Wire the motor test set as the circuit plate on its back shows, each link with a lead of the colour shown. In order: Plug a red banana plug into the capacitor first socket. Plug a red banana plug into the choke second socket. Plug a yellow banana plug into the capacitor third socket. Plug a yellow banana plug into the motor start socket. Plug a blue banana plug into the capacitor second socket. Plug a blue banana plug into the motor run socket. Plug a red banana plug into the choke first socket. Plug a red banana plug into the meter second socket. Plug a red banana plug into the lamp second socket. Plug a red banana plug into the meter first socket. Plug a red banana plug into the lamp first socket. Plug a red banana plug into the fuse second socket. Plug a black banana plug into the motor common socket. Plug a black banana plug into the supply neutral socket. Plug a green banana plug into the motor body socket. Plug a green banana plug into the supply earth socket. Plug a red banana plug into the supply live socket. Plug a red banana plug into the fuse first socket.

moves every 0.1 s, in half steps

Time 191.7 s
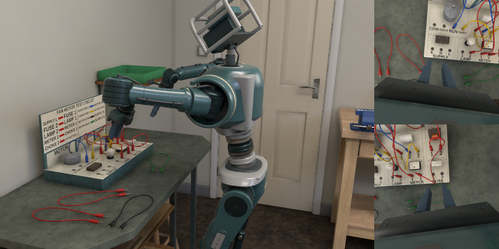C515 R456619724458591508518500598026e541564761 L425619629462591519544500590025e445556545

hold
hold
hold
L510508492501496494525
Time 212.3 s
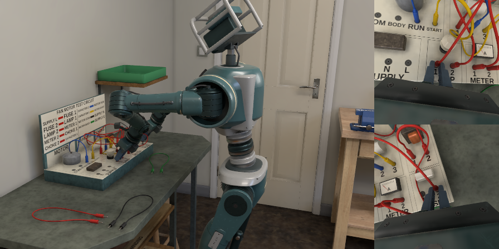C515 R442653732448582523541500591011e530582757 L421658670448581526545500589011e440575591

hold
hold
R500510500 L502514500
R500518500 L502506500
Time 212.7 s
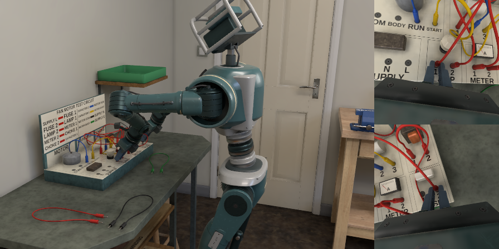C515 R442654732448582523541500591011e530583757 L421658670448581526545500589011e440575591

R500522500 L502500500
R500522500 L502494500
R500526500
R500528500
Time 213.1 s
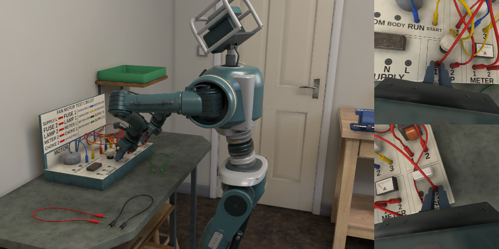C515 R442656732448582523541500591011e529584757 L421658670449582526546500589011e439575591

R502524500
hold
hold
R500516500e491496498
R500506500
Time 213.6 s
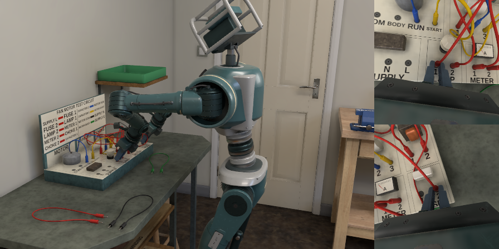C515 R442656732448582523541500591011e529584757 L421658670449582526546500589011e440575591

R500500500
R500496500 L502494500
hold
hold
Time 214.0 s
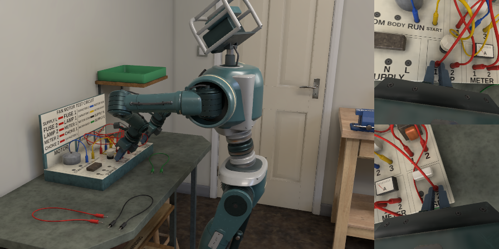C515 R442656732449583523541500591011e529583757 L421658670450582526546500589011e440575591

R500496500500500500515 L502494500500500500514
hold
R502498500
hold
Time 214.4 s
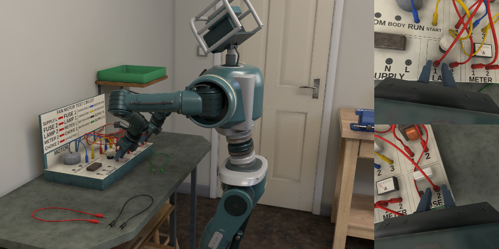C515 R442656732449583523541500591026e529583757 L421657670450582526546500589025e440575591

R502496500 L500496498
R505490497 L505486497
R511476495 L513470493e496472493
R517460492e518484508 L520452487
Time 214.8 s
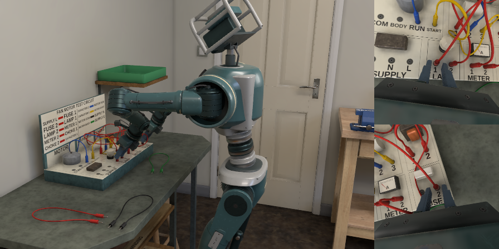C515 R443653731449583523541500591026e530582758 L422654669450582526546500589025e439572590

R523444491500498498500e523472509 L524436478498500498500
R526430488499494496500 L524420468497500495500
R530426487498490492500 L521418454496498493500
R530414485496486491500 L517412445496498491500
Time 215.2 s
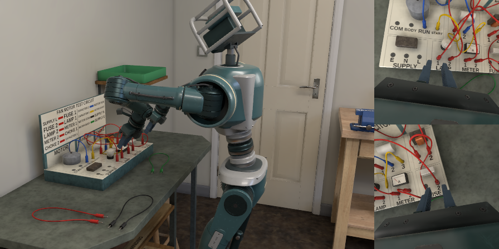C515 R448640729450584520537500593026e536576760 L427639663452584525545500589025e439560582

R531412485495480487500 L515414437493498487500
R532416487495476485500 L514418431493500485500
R528430488495478487500 L510434436493500485500
R520452489496484491500 L508458453494498489500
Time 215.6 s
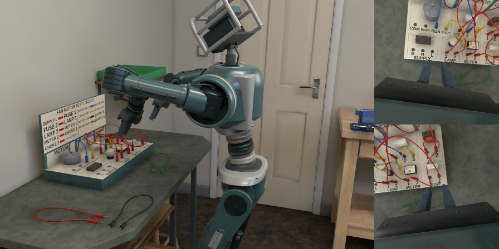C515 R455622726456589510522500597026e543570761 L430622649460589521545500589025e441550567

R511474494498490492500 L505478474
L502492489
L500498498500500498500
hold
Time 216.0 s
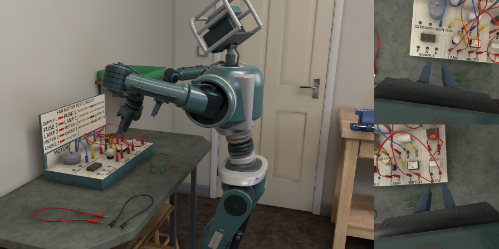C515 R457619725459591508518500598026e543569761 L430619646462591519544500590025e441549564

hold
L500502500
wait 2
L500502500
hold
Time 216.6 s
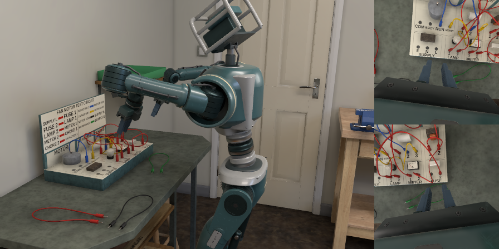C515 R456619725459591508518500598026e543569761 L430619646462591519544500590025e441549564

L500502500
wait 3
B500503504
B501509510
B502517517
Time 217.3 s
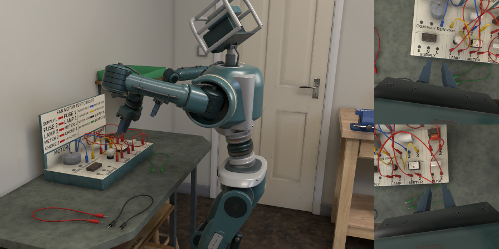C515 R455619724458591507517500599026e541569760 L430619644462591518543500590025e442549561

B503523524
B504528529
B504532533
B504535535
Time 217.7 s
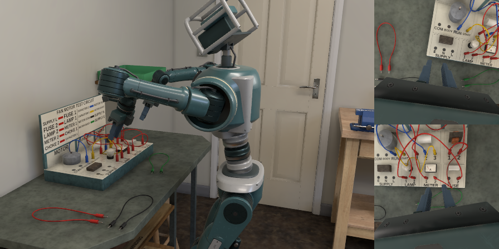C515 R442619705458591504509500600026e525569749 L424619624461591515536500593025e442549543

B504535537
B504535537
B503533534
B503530530
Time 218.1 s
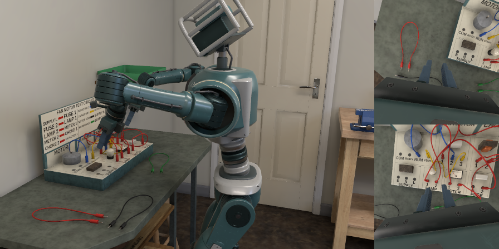C515 R429619680458591499498500600026e507569732 L419619597459591511526500597025e446549519

B503524526
B503519520
B502512513
hold
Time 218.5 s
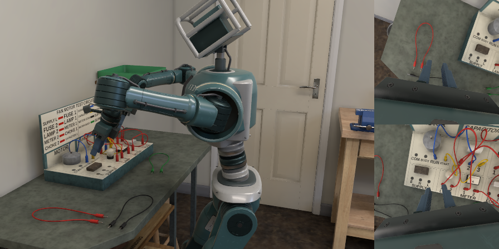C515 R422619665458591497492500600026e496569722 L417619581459591509520500598025e449549505

hold
hold
R500500502
hold
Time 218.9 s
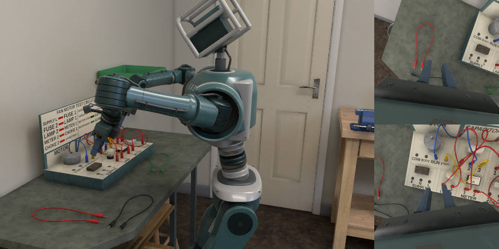C515 R422619665458591497492500600026e496569722 L417619582459591508520500598025e449549505

hold
hold
L507510496494506499525
L518522488484514500500
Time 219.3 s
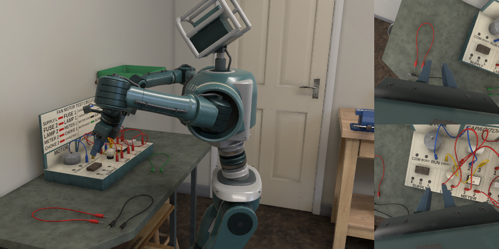C515 R422619665458591497492500600026e496569722 L417619581459591508520500598027e449549505

L534544478469526497500
L547560471458536495500
L553572464451542492500
L555572461448544489500e481506553
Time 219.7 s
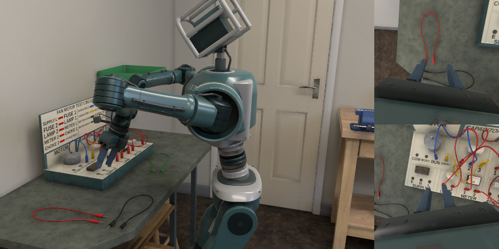C515 R422619665458591497492500600026e496569722 L426631575462592492544526586050e446550511

L555566461446546485500
L551556462447546483500
L545546463448546479500
L539536463449544474500
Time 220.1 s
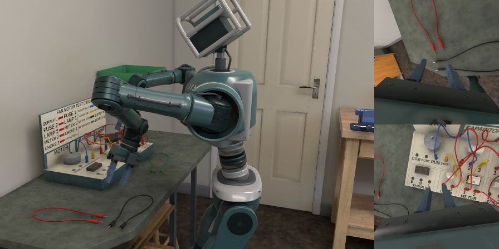C515 R422619665458591497492500600026e496568722 L437643567466589469572546552050e443552523

L533524464449544472500
L530514467450542470500
L526506468452540468500
L522504469453538465500e498504546
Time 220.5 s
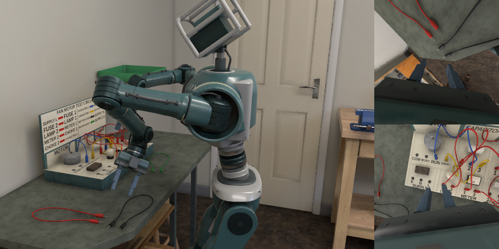C515 R422619665458591497492500600026e496568722 L443647560471580448592539510050e441554533

L518512471457536464500e498512548
L513524477459532464500
L511538483464528467500
L508546488469522472500
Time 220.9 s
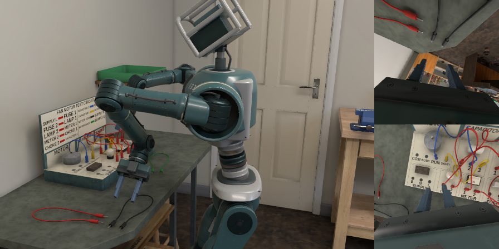C515 R422619665458591497492500600026e496568722 L446652555476569432597513479050e441559543

L505540493479514480500
L502528498489508488500
L500514498495504495500
L500504500500502498500
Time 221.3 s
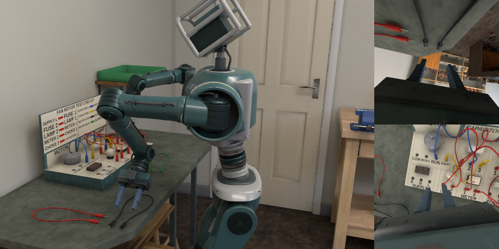C515 R422619665458591497492500600026e496568722 L447658554477564427596500471050e441566547

hold
hold
hold
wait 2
L498498500
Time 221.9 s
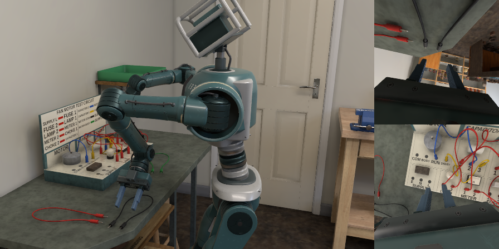C515 R422619665458591497492500600026e496568722 L447658554477564427596500470050e441566547

hold
hold
hold
L499506496500500500472
L498516492e497518486
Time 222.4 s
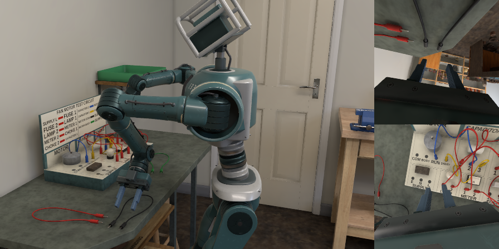C515 R422619665458591497492500600026e496568722 L447659553477564427596500470044e441566547

L497530486500502500500e497538478
L496540482e498542480
L496546482500504500500e500546482
L495542487e502548481
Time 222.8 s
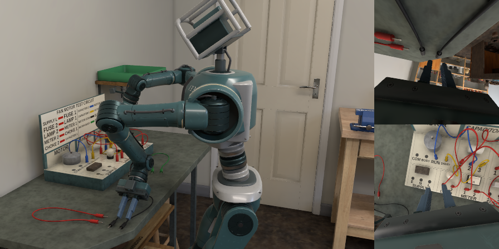C515 R422619665458591497492500600026e496569722 L446667550476564427595500469022e440574543

L498536492e504540489
L499530496500500500500e503528497
L500518500e503522495
L500510500e502518491
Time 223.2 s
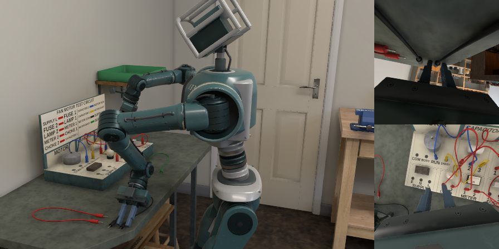C515 R422619665458591497492500600026e496569722 L446672549476564427595500469022e441581541

L500502500e501508494
Le501506496
hold
hold
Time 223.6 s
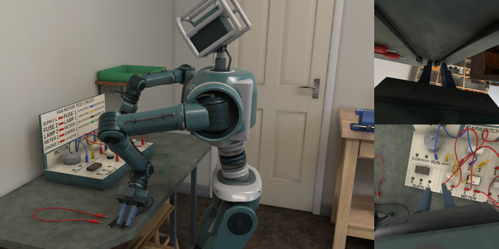C515 R422619665458591497492500600026e496568722 L446672549476564427595500469022e441583540

R500500500500500500540
R500500500500500500540
R500500500500500500540
R500500500500500500540
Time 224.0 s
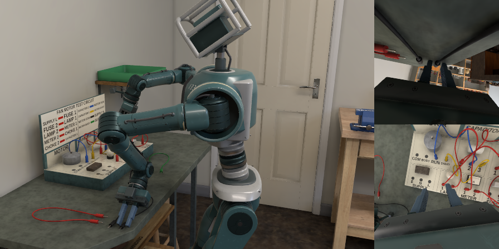C515 R422619665458591497492500600049e497568722 L446672549476564427595500469022e441583540

R500500500500500500540
R500500500500500500537
hold
hold
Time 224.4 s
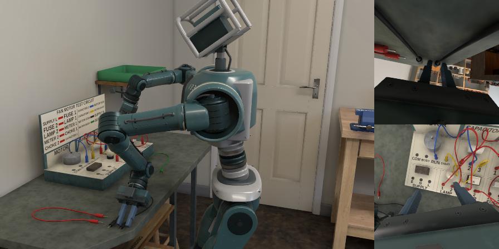C515 R422619665458591497492500600085e497568722 L446672549476564427595500469022e441583540

hold
hold
L500502500500500500478
hold
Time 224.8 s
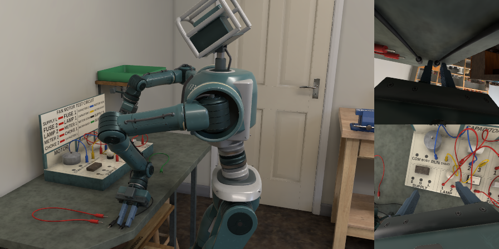C515 R422619665458591497492500600090e497568722 L446672549476564427595499469016e441583540

hold
hold
R498502498 L496500501
R502502489 L496490501503500503500
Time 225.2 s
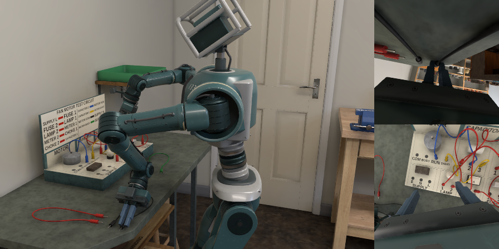C515 R422619665458591497492500600090e497568722 L446672549476564427595500469011e441583540

R505506478500498500500 L498478500503498505500
R508510463498496502500 L500454500506494509500
R512514450498494502500 L500434500508488517500
R517516437498492502500 L496418499511482524500e495436477
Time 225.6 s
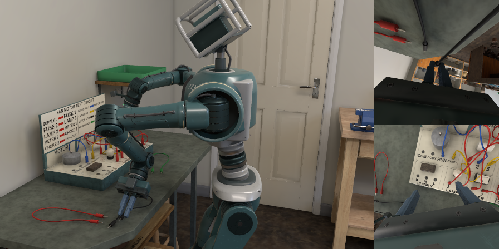C515 R424621657457590495489501599090e493569721 L446661549474566429596510475011e440576537

R517518431498492502500 L496414499515476531500
R519520426499490504500 L494408499519468539500
R520520422499490504500 L493408497522464542500
R522522421498490502500e448510467 L491406496524462546500
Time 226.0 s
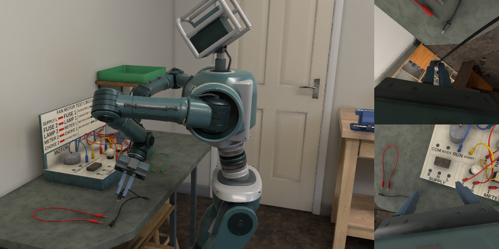C515 R428626641455589491482501598090e484572716 L444642549471568433592540501011e441562529

R519522420498492502500e443508463 L489404496527460547500e517420466
R520520422499492504500e447512456 L489404498526460545500e525406472
R522522421499490504500e444518451 L489402498528462543500e531410466
R521522420499490504500 L489400498530464543500e541408464
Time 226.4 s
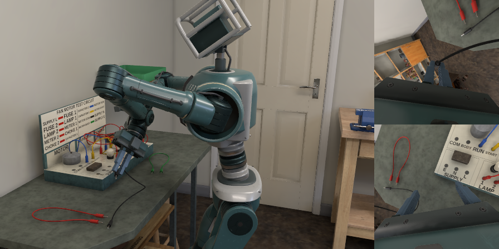C515 R432630624453588487476501597090e472575706 L442621549466571439570563535011e445544521

R519520420499492504500 L489398498529468541500e548412459
R519520420497490505500 L490396500531472538500e554426449
R520522422499490504500 L488394501532476536500e564428445
R520522422499490504500 L488392501532480532500e574428447
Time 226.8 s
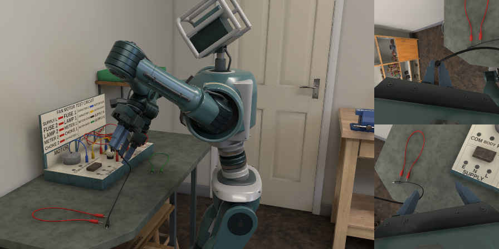C515 R436635607452586483469501595090e461580694 L439599549458574448542567561011e457528511

R521522420499492504500 L488390503534484531500e575440442
R522522421499492504500 L488394503533486528500e567464442
R520520422499490506500 L488400501528488525500e556478449
R520522422497490505500 L490410500522490518500e547486463
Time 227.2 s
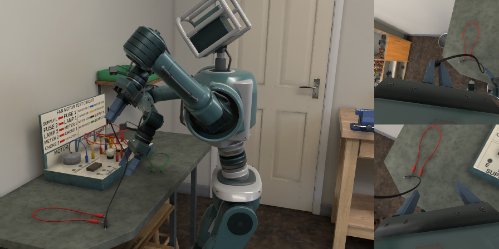C515 R440639591450584479463501593090e454585677 L437577549448576460523557579011e471518499

R520520422497492505500 L494422501515494513500
R520518426499492504500 L498434500
R519518428499492506500 L500442500
R515518437499492504500 L500448500500500500500
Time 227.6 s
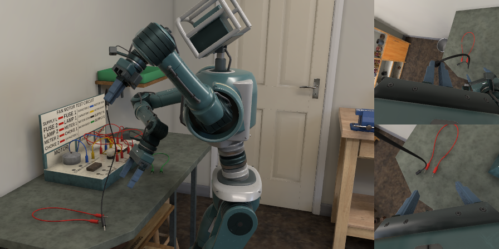C515 R444643575448582476458500591090e451591662 L436564549446576463520554582011e477516495

R513514446499494504500e497510447 L500452500
R511510459498494502500e499506459 L500464500
R508506472e500502471 L500478500
R503504487 L498490502
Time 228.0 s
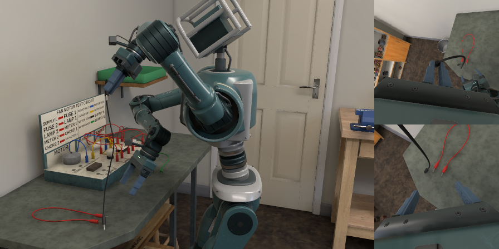C515 R446645567448581474455500589090e450593653 L436557549446576463520554582011e479515495

hold
L500500500
hold
hold
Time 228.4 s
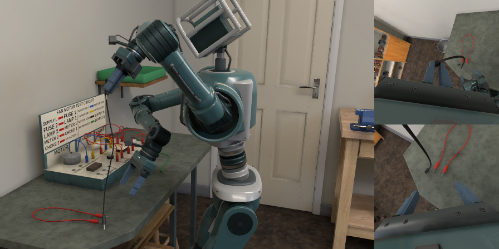C515 R446645567448581473455500589090e450593652 L436557549446576463520554582011e479514496

hold
hold
L498500492
L496498482
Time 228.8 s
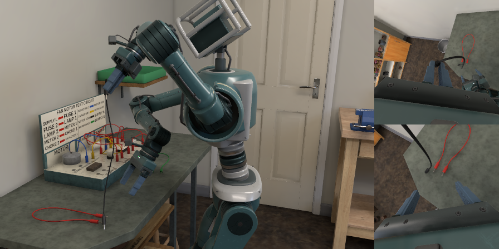C515 R446645567448581473455501589090e450593652 L436557548446576463520554582011e480515495

L493494467
L490492455
L489490449e522520460
L491490451
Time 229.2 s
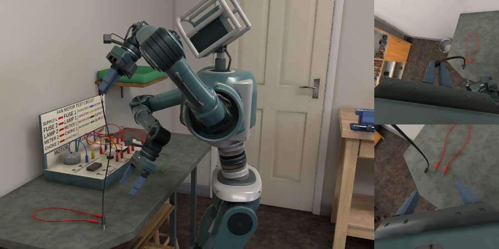C515 R446645567448581473455500589090e450593652 L434555539446576464520554582011e482519488

L494492462
L495496477
hold
hold
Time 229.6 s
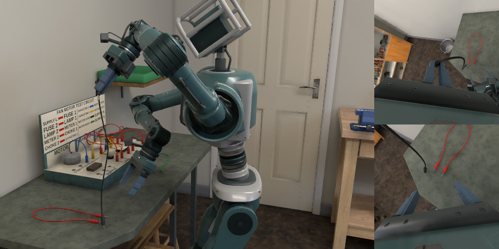C515 R446645567448581473455500589090e450593652 L433554535446576463520554582011e485521484

hold
hold
hold
R496508493498504498460
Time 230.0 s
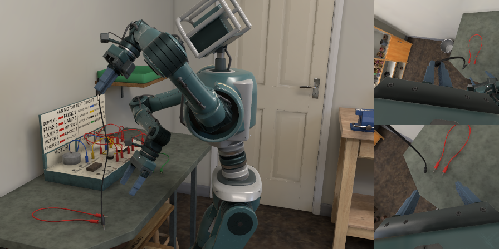C515 R446645567448581473455501589090e450593652 L433554535446576463520554582011e485521484

R492516483493510495500
R484532467485520489500
R479544453480528482500
R474550446477532478500
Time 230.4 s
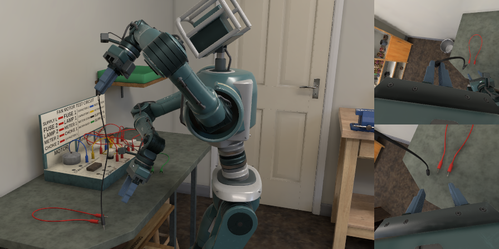C515 R442653559451583472471515595054e453599649 L433554535446576463520554582011e485521484

R471550445477534478500
R470548449480532482500e522538462
R472542455482526485484e519528465
R471532470488518490500e513518475
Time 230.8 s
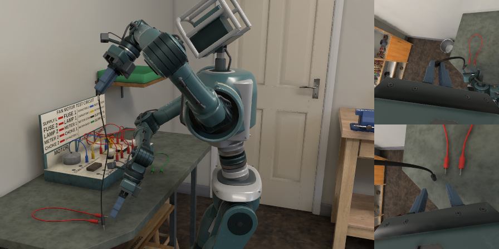C515 R436662549456585471494530595042e457608641 L433554535446576463520554582011e485521484

R471524482492510493500
R471516490497504497500 L500498500
R474512493
R481506496
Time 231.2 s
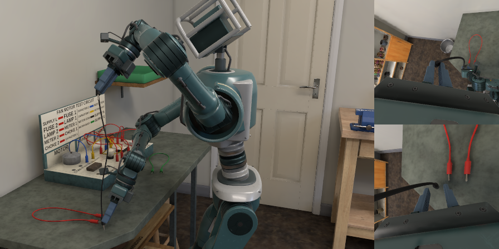C515 R431666547457585470498532595034e458609638 L433554535446576463520554582011e485521484

R487504499
hold
hold
hold
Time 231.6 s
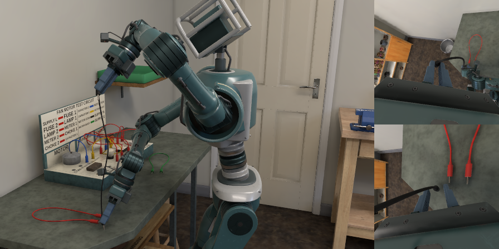C515 R429666547457585470498532595034e458609638 L433554535446576463520554582011e485521484

R500500500500500500466
hold
hold
hold
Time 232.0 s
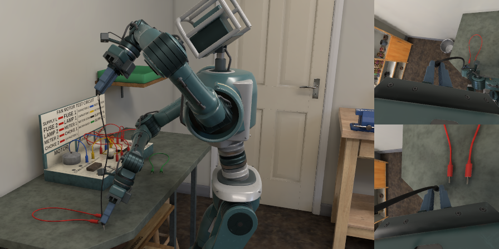C515 R429666547457585470498532595012e458609638 L433554535446576463520554582011e485521484

hold
hold
R498494502 L499498494502500502500
R498484509500500502500 L496492482
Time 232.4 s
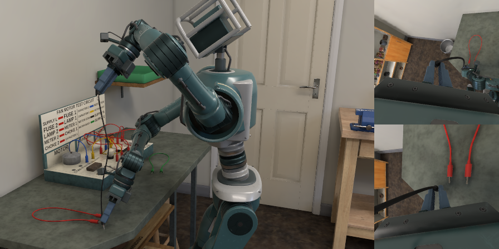C515 R429665547457585470498532595011e458609638 L433554534445576464519553582011e485522483

R497468521503500503500 L490490465507500503500
R494450538505500503500 L484494444513500503500
R489440554507500503500e477464544 L476506429517500502500
R487436562509500504500e476458550 L473522426519502504500
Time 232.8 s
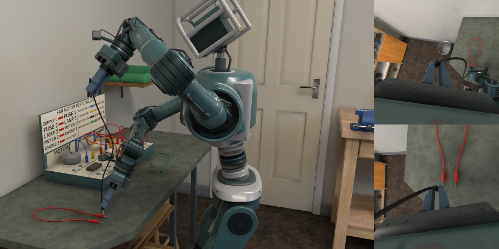C515 R428654556455585473496528596011e455604645 L429554522444578472519545587011e489530474

R486438569511500506500e479458554 L471542435522502505500
R487440572511500506500 L470560447524500505500
R486442575510498506500 L469576462524500505500
R486444577509498504500 L471586478522502505500
